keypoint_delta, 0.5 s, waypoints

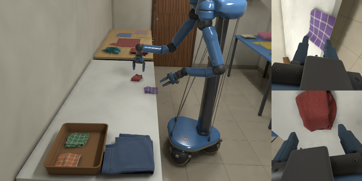R 45 849 2133, 1 100 0, -90 1 44, 94. L 257 876 1872, -84 54 6, 54 84 -3, 37. Base. Camera 950, 1 45 89, 100 -2 0

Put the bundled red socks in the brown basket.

R491541489500501500500500498 L488546491499498500500498499 B500500500
